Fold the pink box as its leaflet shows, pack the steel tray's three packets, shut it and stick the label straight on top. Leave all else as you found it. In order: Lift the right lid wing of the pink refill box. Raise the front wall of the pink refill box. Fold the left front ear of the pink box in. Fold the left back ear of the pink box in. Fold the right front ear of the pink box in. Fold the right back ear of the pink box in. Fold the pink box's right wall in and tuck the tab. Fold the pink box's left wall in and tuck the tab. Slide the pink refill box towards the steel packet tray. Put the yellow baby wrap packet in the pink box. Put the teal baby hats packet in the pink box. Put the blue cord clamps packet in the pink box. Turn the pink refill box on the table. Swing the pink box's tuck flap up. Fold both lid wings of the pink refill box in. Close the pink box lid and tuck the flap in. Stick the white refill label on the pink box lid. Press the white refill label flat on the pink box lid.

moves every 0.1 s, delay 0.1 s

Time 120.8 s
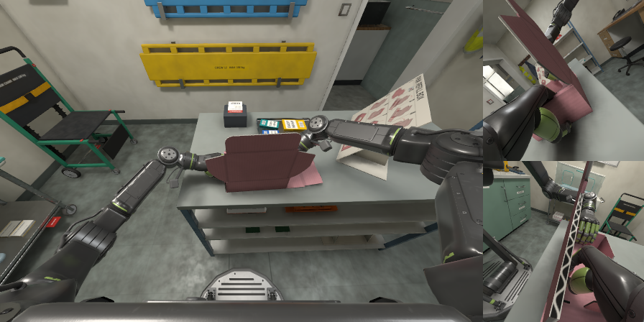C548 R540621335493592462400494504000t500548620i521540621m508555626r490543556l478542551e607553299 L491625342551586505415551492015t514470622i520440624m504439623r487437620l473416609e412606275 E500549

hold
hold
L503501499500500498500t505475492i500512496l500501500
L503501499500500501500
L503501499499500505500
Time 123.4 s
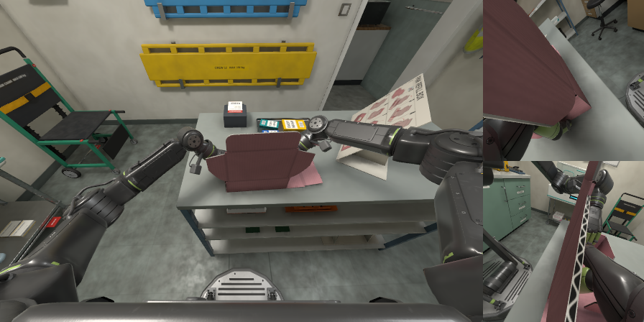C548 R540622335493592461400494503000t500548620i521539621m508555626r490543556l478542551e607554299 L492627343500600500401500490008t515467624i521445623m504443622r488441620l473425609e416593291 E500549

L498504498501501491500
L499502498501500490500
L500501498501500489500t503474490i499513496m501505499r500501500l500502500
L501500498501500489500
L502500498501500488500i499513495
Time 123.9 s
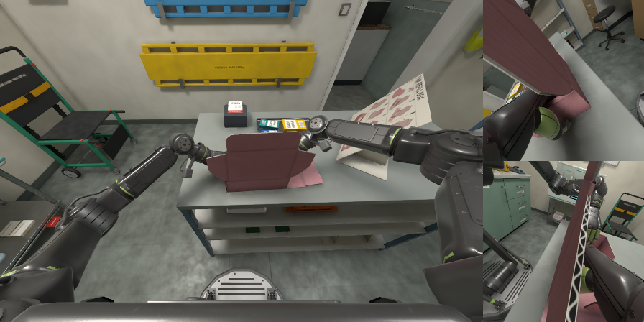C548 R540622335493592461400494504000t500548620i521539620m508555626r490543556l478542551e607554299 L491627342517599502402517490006t515465623i521445624m504443623r488442620l473427609e412597286 E500549

L503499498501501488500i499514494m500506498r500502500l500502500
L503499498501501489500t503475489m500506497
L503499498501500490500
L503499498501500492500
Li501514494r500503499l500501500
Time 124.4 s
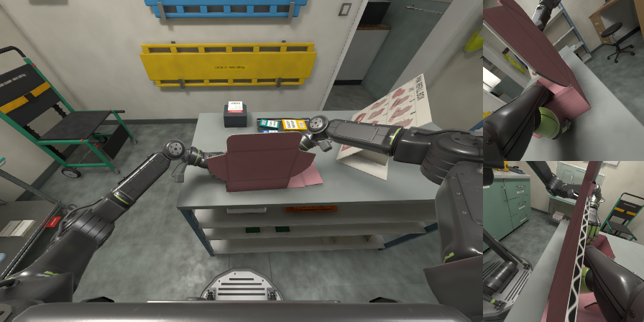C548 R540622335493592461400494504000t500548620i521539620m508555626r490543556l478542551e608553299 L491626342534594503407534490005t514465623i519446624m504444623r488442621l473429609e411601280 E500549

hold
L504500499500500496500
hold
Lt504473489i500512495m500504498l500501500
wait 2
L504500498500500499500
L503500498500500502500
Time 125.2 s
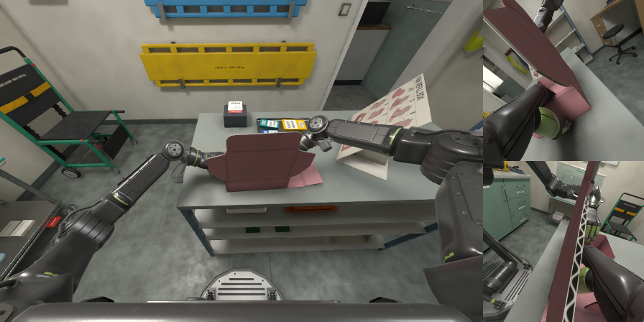C548 R540622335493592462400494504000t500548620i521539620m508555626r490543556l478542551e607553299 L491626342535593504407536490005t514466623i522446624m504445623r488443621l473430609e411601280 E500549

L503501498500501506500
L504501498499501509500
L504501498499500511500r500503499l500502500
L503502498499500512500
L503503498499500513500
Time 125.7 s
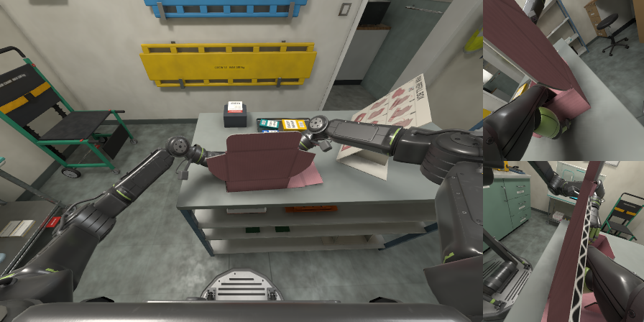C548 R540622335493592461400494504000t500548620i521539620m508555626r490543556l478542551e607553299 L491626342521598502403521490004t515464623i523446625m504444623r488443621l473431609e412598284 E500549

L503504499499500512500
L502505498499501510500t505474489r501503499l500502500
L501506498499501509500
L501507498499500506500
L500507498499500504500
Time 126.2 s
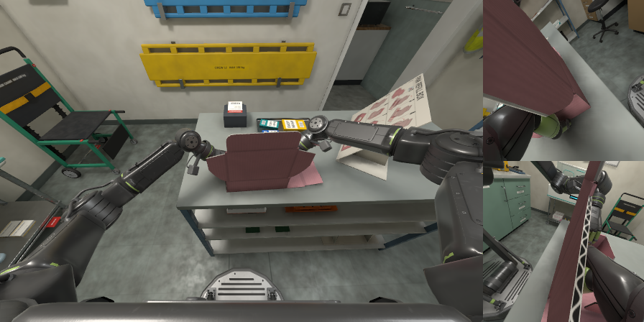C548 R540622335493592462400494504000t500548620i521539620m508555626r490543556l478542551e607554299 L492627342501600501400502490004t515465624i523447624m504446623r488445620l472433609e415594290 E500549

L499507498i498510496m500502499l500502500
hold
hold
L499507498500500499500t505472487l500502500
L498506498501500496500
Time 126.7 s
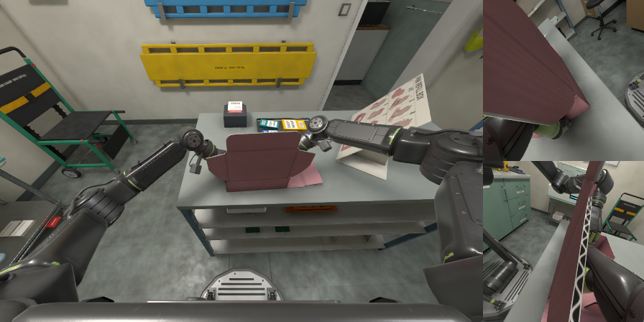C548 R540622335493592462400494504000t500548620i521539620m508555626r490543556l478542551e607554299 L492627342499600500400499490004t515466624i522447624m504446622r488445620l472436609e416593291 E500549

L498505498501500493500
L499504498501500491500t505472488l500502500
L499503498501500489500
L500502498501500489500
L500501498501500489500t505473488i498512495r500503498l500502500
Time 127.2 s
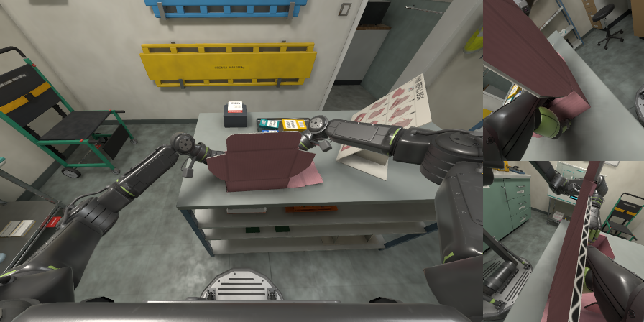C548 R540622335493592461400494504000t500548620i521539620m508555626r490543556l478542551e607554299 L491627342515599502402515490004t515464623i522446624m504445623r488444621l472438609e413596287 E500549

L501501498501500488500
L502500498501500488500
L502499498501500489500t506475489l501502500
L503499499501500490500t506474489
L503500499500499491500
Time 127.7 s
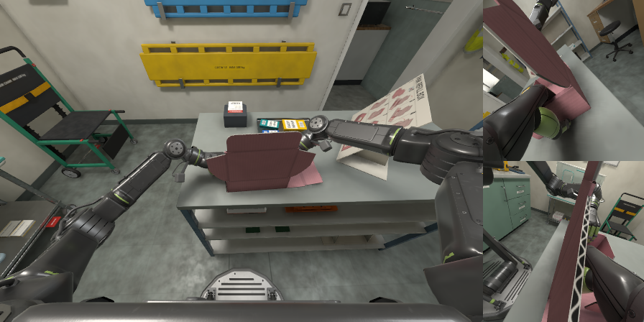C548 R540622335493592462400494504000t500548620i521539620m508555626r490543556l478542551e607553299 L491626342532595503406532492005t514465623i521446625m504445623r488444620l473438610e411600281 E500549

L503500499500499493500t506472488i499511495r500502499l500503499
Lm500502499
hold
Ll499502500
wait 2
L503501499500498498500
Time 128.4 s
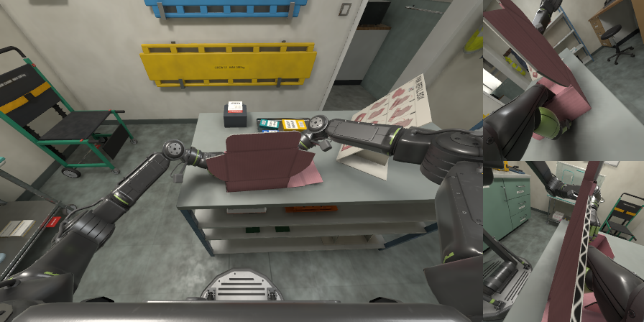C548 R540621335493592462400494504000t500548620i521539620m508555626r490543556l478542551e607553299 L491626342535594503407535492005t514466623i520447624m504445623r488444620l472438609e411601280 E500549

L503501499500498502500
L503501499499499506500
L503502499499499509500
L503502499499499510500
L503503499499499511500r500503498l501502500e504490513
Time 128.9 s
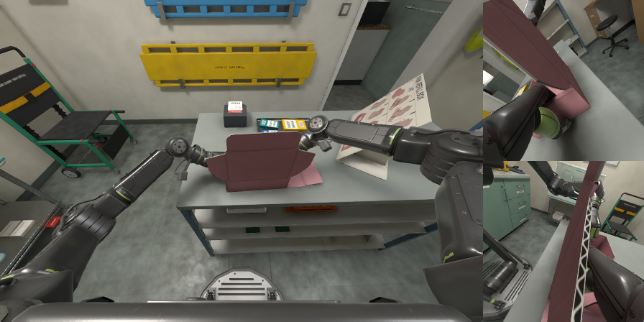C548 R540622335493592462400494504000t500548620i521539620m508555626r490543556l478542551e607553299 L491626342522597503403522491004t515464623i520446624m504444623r488444620l472440609e411599283 E500549

L503504499499499512500
L503504498499500512500
L502506498498500511500
L502507499498500509500
L501507498499500506500r501501500l500501500
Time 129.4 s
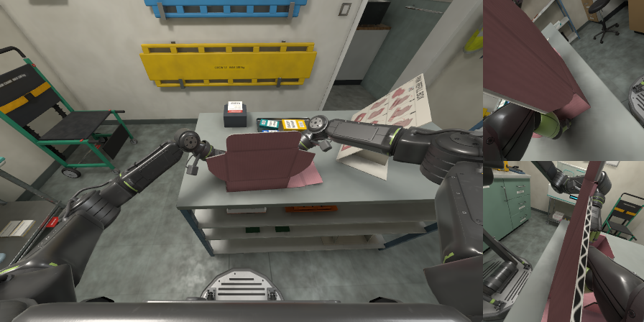C548 R540622335493592462400494504000t500548620i521539620m508555626r490543556l478542551e607553299 L491626342503600500401503490004t515465623i520446624m504445623r488445619l473442609e414593290 E500549

hold
L500507498500500502500i500509497
hold
hold
R501500500t516521491i500500499m497485492l500500501 L499507498500502500500
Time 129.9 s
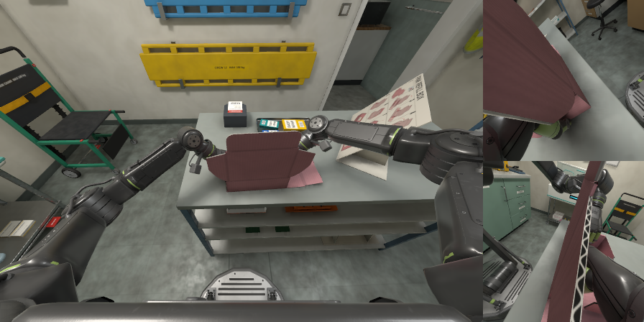C548 R540622335493592462400494504000t500548620i521539620m508555626r490543556l478542551e607553299 L492626343499600500401499490004t515465624i520447624m504445623r489445619l473443609e415592292 E500549

R503500501t514505499i502511504m499497496r500499502l500500503 L499507498500505499500
R505500503t512485504i504525506m500511500r500498505l501498506 L499506498500507497500
R507499504t510479504i503524504m501515500r500498509 L499505498500508496500i500510496m500503499r499499501l500501500
R508496505t508476503i500515501m500513499l500499503 L498505498500508497500t504470487i500513495m500505499r499500500
R508492505t510483501i500510500m500507499l500500502 L499504497500506498500r500499501
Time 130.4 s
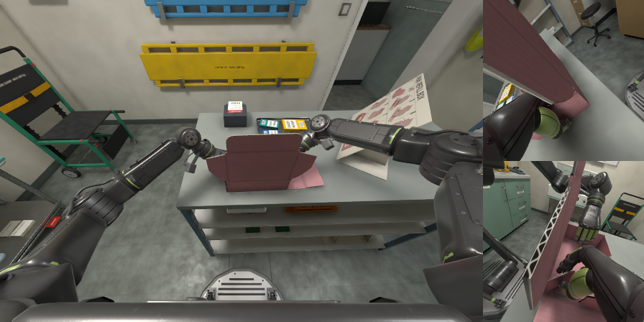C548 R543621337493592461400494503018t508532623i524562625m506568626r490540563l479540556e607554299 L492626342505600500400505500004t517464623i521446625m504445623r488444620l473443609e416593291 E500549

R507483505t507494501m500501500 L499504497500503499500
R507475506501500500500t504498500i500507500m500502500l500500502 Lt502472487i498516494r500500501l500501500
R509472507503500501500t500488500i500516500m500513500r500500501
R512474509505500502500t499482500i500521500m500519500 Li499515494r500501500
R518479513510501505500i500516500l501499501 L500505498r500502499
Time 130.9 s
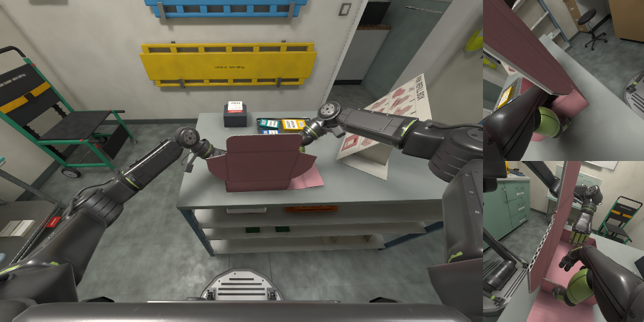C548 R547611341492593464400492503049t515515624i524579626m506579626r490540566l478540559e609551298 L492626342508600500400508503003t516464624i520445625m504445624r488444621l473444609e416593291 E500549

R523485515514502507500
R526489516516502507500t500497500
R526491516517501507500m500501500e515501486
R524492515516501507500
R520493512513502506500
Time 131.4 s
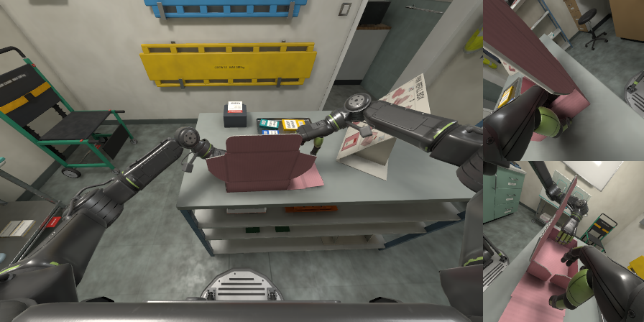C548 R559605350479597490402479502072t515503624i524590625m506590625r490540566l479539560e617550290 L491627343508600500400507503003t517464624i523445625m504446624r488445620l473445609e416593291 E500549

R512495507508501504500
R505497503 Lt500472487i497514494l500501500
R500499500501500501500
hold
R499499499
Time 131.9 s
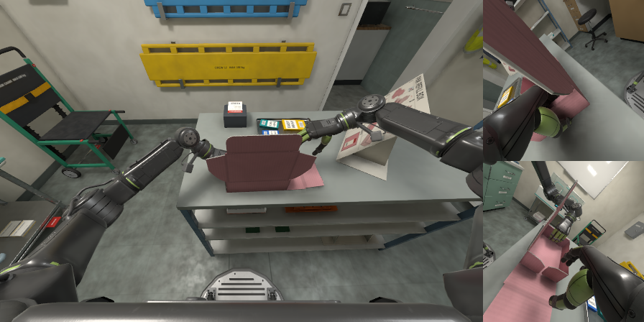C548 R564604354474596500404474501072t515503624i524590625m506591625r490540566l479539560e620552287 L492627342508600500400508503003t517464624i522445625m504446624r488445620l473445609e416593291 E500549

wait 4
R498499499
hold
hold
Lt500472488r500502500
hold
Ri500501500
Rt500496500i499505500m500503500r500499505l500500501
Rt500491500i498510500m499508500r499501525l501498514 Lt500472487i498515493r501503499
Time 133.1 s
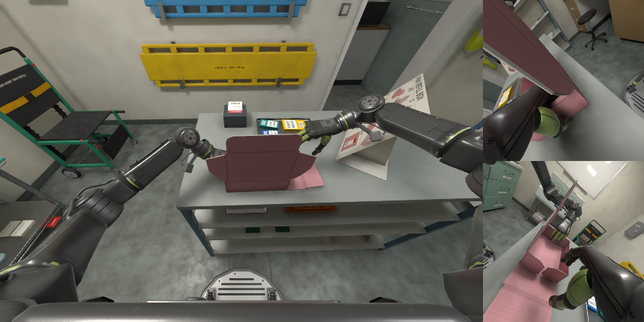C548 R563603354474596500404474501073t515503624i524591625m506591625r490540566l479539560e620552287 L491627342507600500400507503003t516464624i522445625m504446624r488446620l473445609e416593291 E500549

Rt500487499i498510500m498512500r496527549l499509538
Rt500489499i498509499m498512500r496556548l494541546
Ri499505499r498556527l491562527
Rr501536505l495550505
Rr501518498l499527493
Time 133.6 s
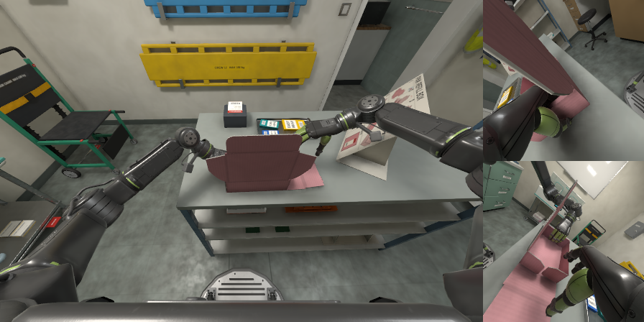C548 R563603354474596500404474501096t515488623i521605625m504605626r486588623l474576610e620552287 L492627342507600500400507503003t516464624i523445625m504446624r488447620l473445609e416593291 E500549

Rr500510499l500510495
R496498499 L499504497
R490499499l499504498 L498503497
R483499499 L492502497t499472487i497516493
R476499498 L484501497
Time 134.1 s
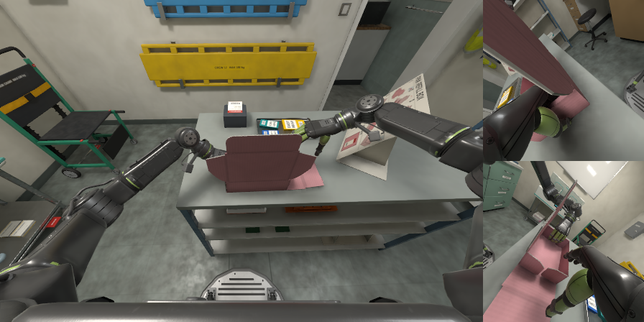C548 R562603354474596500404474501096t515488623i521605625m504606626r487607622l472601604e620552287 L491627342507600500400507503003t516464624i523445625m504446624r488446620l473445609e415593291 E500549

R472498497 L474501498
R470498497 L468501498500501500500
R470499498 L465501498
R471499498 L465501498
R472499497 L465501498
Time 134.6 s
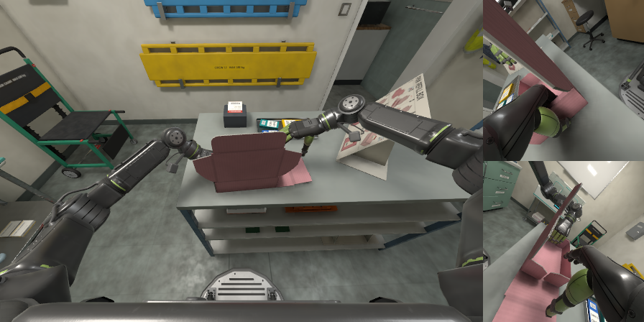C548 R548603353474597500403474501096t515488623i521605625m504606626r487607622l472604602e617552291 L479627341508600500400508504003t515463624i519444625m504445624r488447620l473445609e408592286 E500549

R472499497e490496510 L465501498t499473488i501518493r500502499
R472499498500501500500 L466501499
R474499498 L467501498500501501500
R485501499500500504500t500516502i500488501m500489500r500488500l501491505 L471501497502501501500
R503504502501500509500 L480499496506500501500
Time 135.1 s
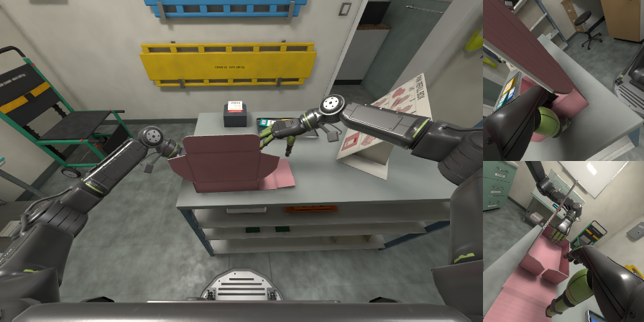C548 R533603352474597500403474502096t515488623i521605625m504606626r487607622l472604602e612551295 L462626341508600500400508505003t515464624i520445626m504445624r488446620l473445609e400589280 E500549

R520506504501499514500t500513501i500488500m500489500r500490499l500491504e509529489 L489497495509500501500
R533508504500499517500t500509499i500491499m500489499r500489500l500492503e509539486 L496495495512500501500
R538511504500499518500t500509500i500489500m500489500r500488500l500490502e505541486 L499494495514501501500
R539513505500499519500t500511500i500488500m500488500r500488500l500484501e499539488 L500495494514501501500
R532518505500499516500t500511500i500488500m500488500r500488500l500487500e491535495 L500496494513500501500
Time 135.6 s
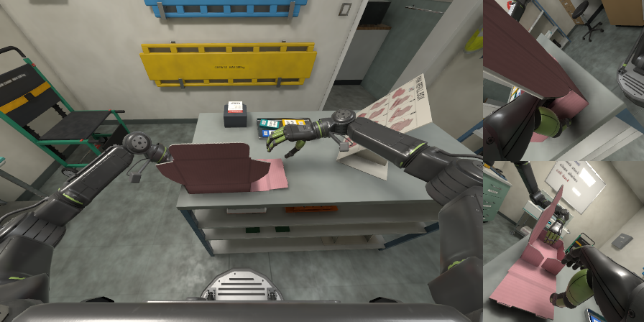C548 R543607355451587500413451500063t515508625i521585625m504587625r487587622l472589609e615567290 L457625340507598517400506506004t515464624i521445626m504445624r488446620l473445609e393588272 E500549

R523526503500500511500t500509500i500489500m500488500r500488500l500489500e486533499 L500496494511500501500
R513526501500500506500t500508500i500495500m500495500r500495500e485526501 L500497496508501500500i499515493r500503498
R506520500t500503500i500496500m500495500r500495500e488516502 L500499497505501500500
R501510499i500499500m500499500
Rt501506498i500495499m500497499
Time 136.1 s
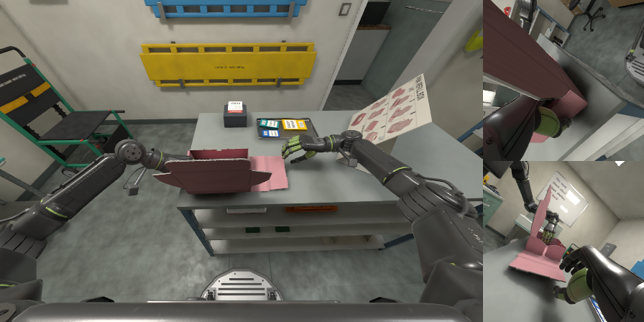C548 R553618356435576500424435500036t515522625i521572625m504573625r487573622l472573609e610581288 L457623338506594533400504507004t514464624i519445625m504446624r488447620l473445609e389587266 E500549

Rt500501500i500499500m500499500
R500499499t500507499i500497500m500498500
Rt501511498i500495499m500497500
R497501499t500499500i500501500m500499500
R492505499500499500500e492509502
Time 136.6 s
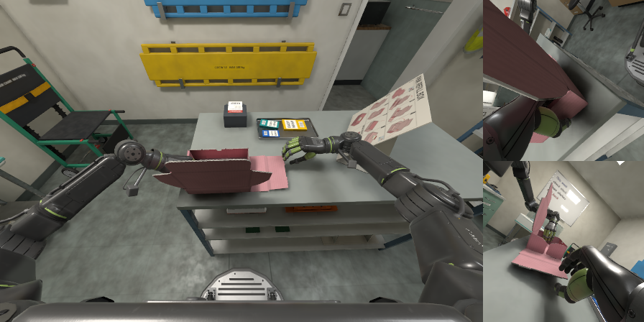C548 R553619356436577500423436500024t515529624i521567625m504570625r487571622l472572609e610582288 L457623338506594533400504507004t514464624i519445625m504446624r488447620l473445609e389587266 E500549

R485507498
R479507498
R475504498 L500500500498500500500
R476502498 L500502501495500500500
R482501498 L500504503492499501500
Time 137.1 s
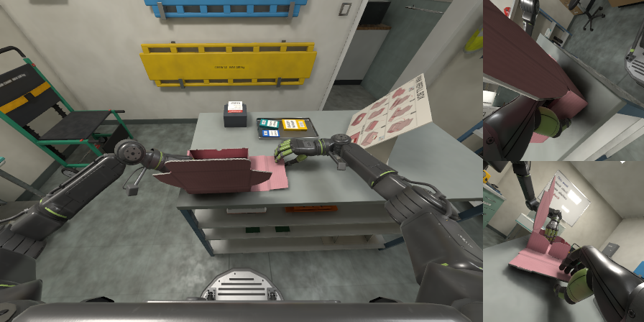C548 R545622356436577499423436499030t515524624i521569625m504570625r487571622l472572609e606586289 L457623338506595532400504507004t514464624i519445625m504445624r488447620l473445609e389587267 E500549

R490500498 L500505504488499501500
R496499499 L500505504487500501500t499486495i501508497m500503499r500501500
L500504504489500501500t500499500i499500500m500501500r500501500
R500499499 L500502503493500501500t500502500i500498500m500498500r500498500l500498500
L500501501497500501500t500504500i499496500m500496500r500496500l500495500
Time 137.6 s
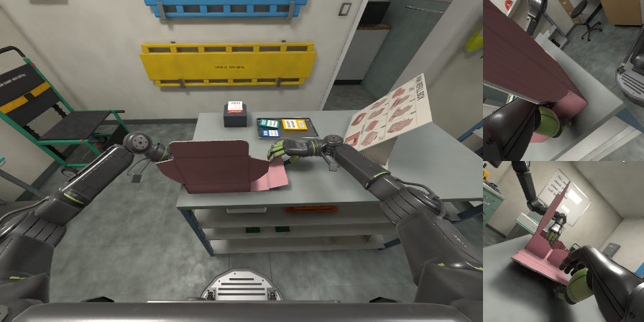C548 R539623356436577499423436499031t515524624i521569625m504570625r487571622l472572609e605587289 L457625340506599512400505506005t514465624i519445625m504445624r488446620l473445609e394588274 E500549

L501499501498501501500t500500499i500499500m500498500r500498500l500498500
L503499503498503502500t500502499i500497500m500497500r500497500l500497500
L504499505497504504500t500512500i500487500m500487500r500487501l499486500
L505499506496505505500t500526500i501469499m500474501r500472501l499476501
L506499507496505505500t500526500i502469500r500476502l498474500
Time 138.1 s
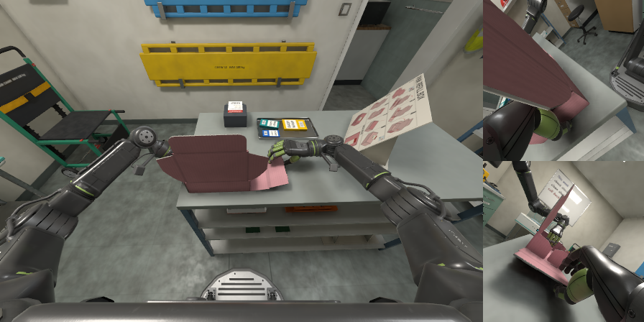C548 R539623355436577499423436499031t515524624i521569625m504570625r487571622l472572609e605587289 L458626342501600505401501510024t514475624i519436625m504434624r488436621l473434609e400588281 E500549

L506499507496505505500t500516500i503469498m500484501l500484500
L505499506496506505500t500505500i503480497m500489500r500492500l501494499
Rt500500501 L505499506496506505500i501498500m500490500l501498500
R500498499 L504502505496504505500i499509502m500491500l500497499
L503507503497503504500l500498500
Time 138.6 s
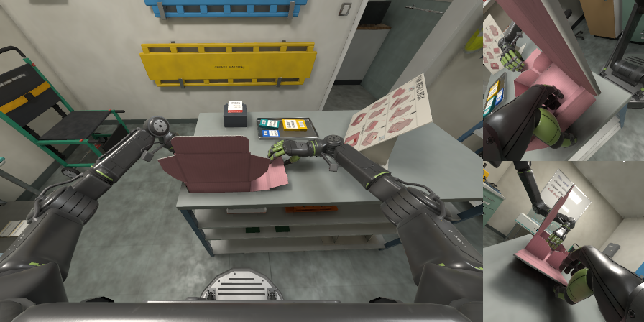C548 R539623355436577499423436499031t515523624i521569625m504570625r487571622l472572609e605587289 L460625345494600498402495520072t514495624i522401623m504414625r488413622l473413609e406586289 E500549

R499493499 L502510502498502503500i499506501m500493501l500498500
R497486499 L500513501
R493479500t501501499 L499514500i500503501m499491502
R490474500 Li499502501r500499500
R489474500 Lm498492503
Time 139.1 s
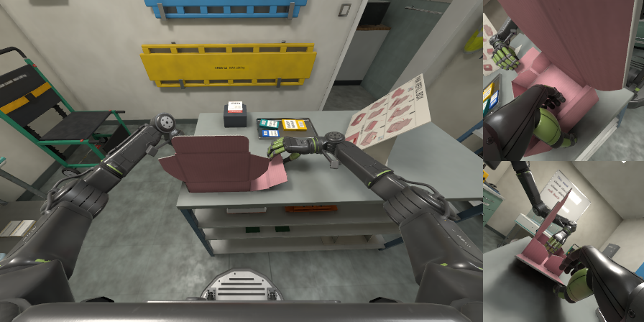C548 R538618356436577500423436499031t515523625i521569625m504570625r487571622l472572609e606586290 L461626347493600496403494524068t514495624i522411625m505412623r488412622l473410609e410585293 E500549

R491479500t500502499e504491502
R494487500e503492502 L497514499i498501500m498495503
Rt500503499 Lm498495504
Rt500503500
Lm498495504
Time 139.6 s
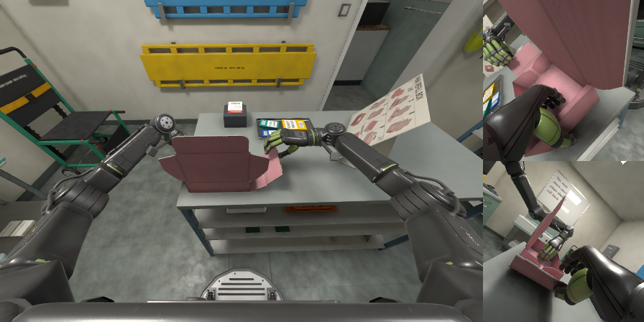C548 R534609356436577500423436499032t515523624i521569625m504570625r487571622l472572609e608582291 L462626347494600496403495524068t514495624i521412626m504410624r488411622l473409609e410585293 E500549

Rt500503500 Lm498495504
Li501499500m498495504
R498499500 Lm498495504
R498500501
R498500501
hold
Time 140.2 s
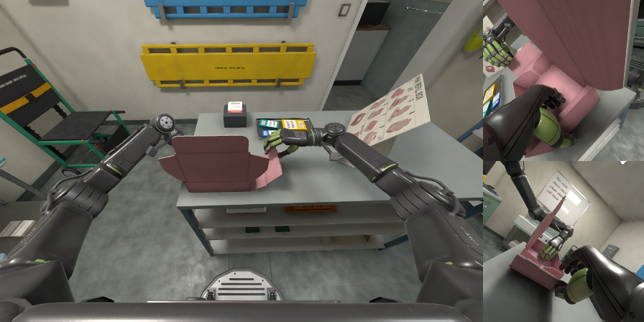C548 R534610356436576499424436499031t515524624i521569625m504570625r487571622l472572609e607583291 L462626348494600496403495524068t514495624i521412626m504412625r488411622l473409609e409585293 E500549

Rt500502500
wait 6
Lm498494504
hold
hold
hold
hold
Rt500501499
hold
hold
Rt500501500
hold
Lm499493503
hold
hold
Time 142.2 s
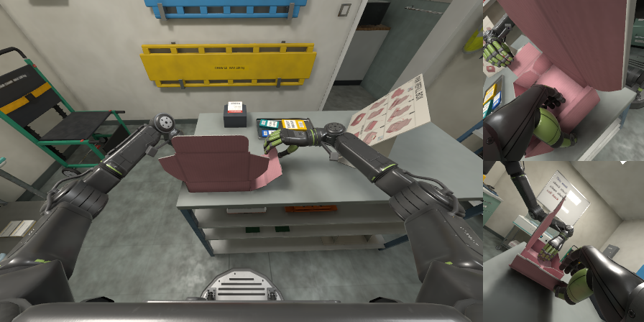C548 R534609356436577499423436499031t515523624i521569625m504570625r487571622l472572609e607583291 L462625348495600497403496524068t514495624i521412626m504412626r488411622l473409609e409585293 E500549

Rt500502500 Lm499493502
hold
hold
Lm499494503
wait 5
Lm499494504
Rt501502500
hold
R498499500 Lm499494503
R494495500
R489490500
R483484499
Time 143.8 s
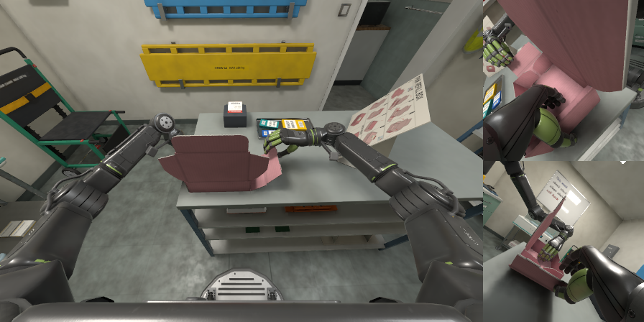C548 R533609356436577499423436499031t515524624i521569625m504570625r487571622l472572609e607582291 L462625348495600497403495524068t514495624i521412626m504412625r488411622l473409609e409585293 E500549

R479481499
R476482499
R474484499
R472487499
R472489499e491495510
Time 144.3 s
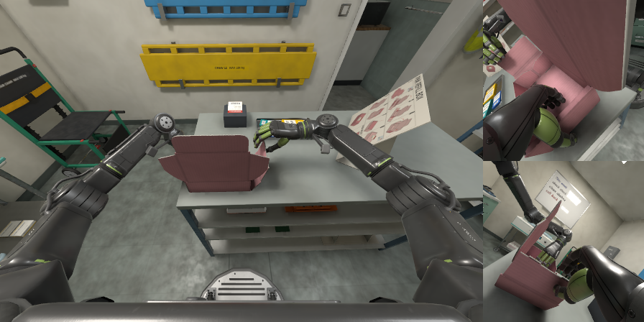C548 R523600355436577499423436499031t515524625i521569625m504570625r487571622l472572609e605581294 L462625348495600497403496524068t514495624i521412626m504412625r488411622l473409609e409585293 E500549

R475491499
R479494498
R488497499t500502500
R495499500
hold
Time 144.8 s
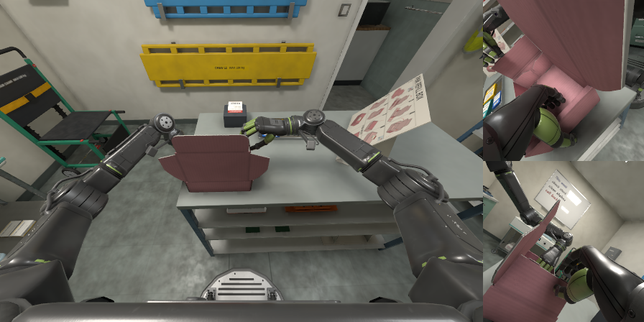C548 R511596355436577500423436499030t515524625i521569625m504570625r487571622l472572609e601579297 L462625348495600497403496524068t514495624i521412626m504411625r488411622l473409609e410585293 E500549

hold
R500500500500499500500
hold
R499500501500500501500t499489499i500511500m500511500r500510500l501509500
R498501501500501503500t499487499
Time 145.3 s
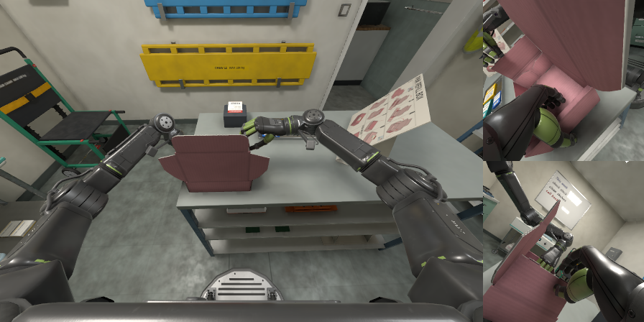C548 R511596355436577499423436498030t515525625i521569625m504570625r487571622l472572609e601579297 L462625348495600497403496524068t514495624i521412626m504411625r488411622l473409609e410585293 E500549

R497503501500501505500t500487499l500508500
R496504501500501507500t500492499 Lm500495503
R495505501500501508500
R493505501500501509500
R490505501500501509500t501500501
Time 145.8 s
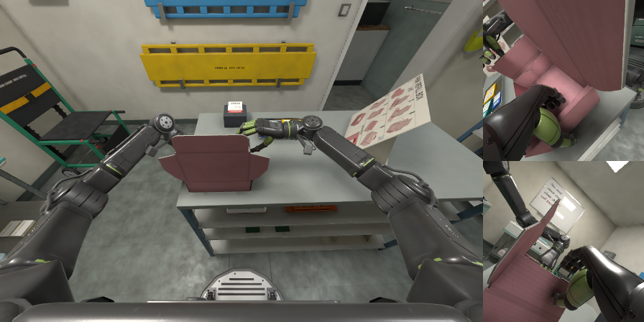C548 R509598355428570500430428500056t515509623i521580625m504581625r487580622l472582609e599584296 L462625348495600497403496523068t514495624i521412626m504411625r488411622l473409609e410585293 E500549

R489506500500501507500t501502501e487518497
R489506500500500504500t500501501i500488500m500488500r500488500l500489500e488515497
R491507499t500502501e491509499
R494507500i500488500m500488500r500487500l500490500e495504500 Lm499494503
R497507500500500501500i500489500m500488500r500492500l500489500
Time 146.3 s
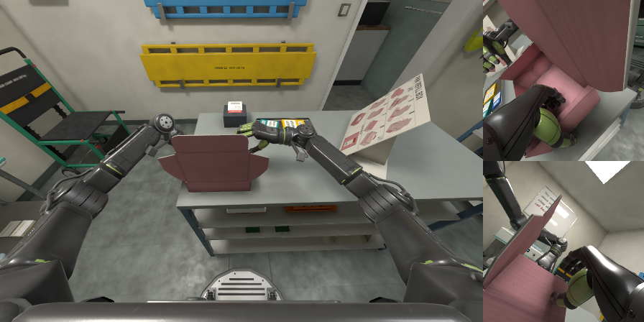C548 R505600355422562501438422500047t515510624i521571625m504572625r487571622l472574610e594591294 L462625348495600497403495523068t514495624i521412626m504412625r488411622l473409609e409585293 E500549

R500507499t500510499i500497499m500499499r500496500l500495500
R502506499t501523496i500492497m500497498r500496500l500495499
R502506500t503534492i499487495m500494497r500496500l500497500
R501506500t503530491i499485495m500491497
R501505500500500499500t502519493i500488496m500492498
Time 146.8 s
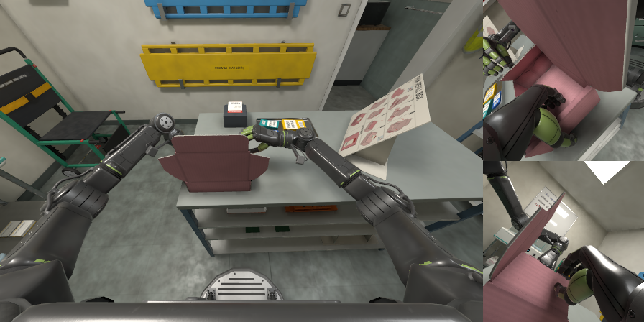C548 R506603355421561501439421500012t516533621i521557623m504562623r487562622l472564609e594593293 L462625348495600497403495523068t514495624i521412626m504412625r488411622l473409609e409585293 E500549

R502504500500500498500t501510497i500491498m500493499
R501503500500500495500t500503500i500494499m500497501
R498501500500500490500t498489506i500508503m500506503
R496500500500500485500t499490504i500506502m500506503
R495500500499500482500t499491504i500507502m500506502
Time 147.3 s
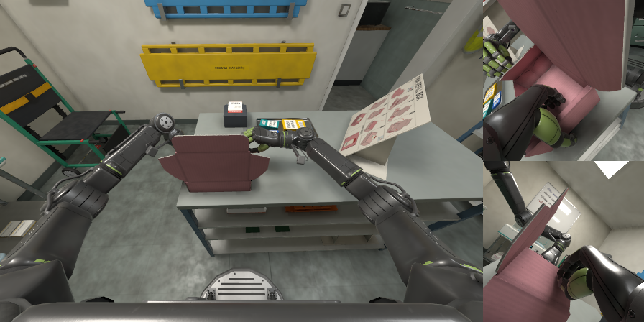C548 R506605355426567501433426500000t516542620i521554623m504555623r487560622l472563610e595591294 L462625348495600497403496523068t514495624i521412626m504411625r488411622l473409609e410585293 E500549

R495501500499500481500t499493503i500502501m500502501
R495501500500500481500t499493504e502471514
R495501500500500481500t499486502i500507500m500507500r500507500l500507500
R496501500500500480500t500486501i500508500
R496500500500500481500t500493500i500508500
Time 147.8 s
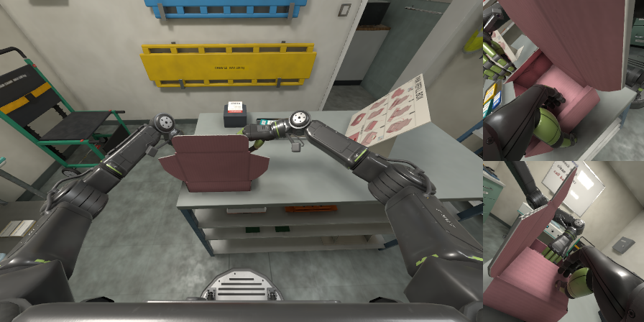C548 R506606355453588500412453500016t515530625i521562625m504562625r487562622l472564610e596577301 L462625348495600497403496523068t514495624i521412626m504411625r488411622l473409609e410585293 E500549

R497500500500500482500t500501499i500507500
R499500499500500484500t500494499i500516500m500510500r500510500l501510499
R500500500500500487500t500489499i500521499m500514500r501510500l501514500
R502501500500500491500i500520499r500511500
R504502500i500514499r500507500l500505500
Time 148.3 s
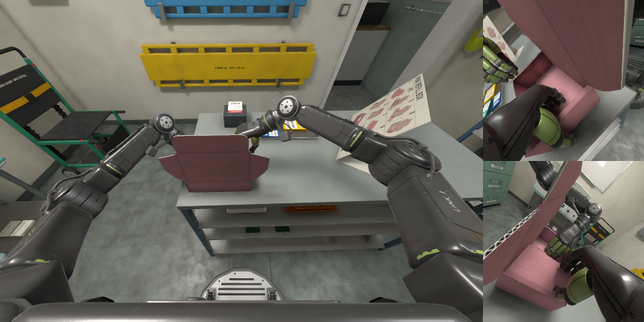C548 R506606355482598500402482500043t515518624i521578625m504575625r487575622l473578609e592565307 L462625348495600497403496524068t514495624i521412626m504411625r488411622l473409609e410585293 E500549

R504502500i500507500 Lm499495503
R505502500i500495501
R504502500i500490501
R503502500i500489501 Lm499496503
R502502500i500490501
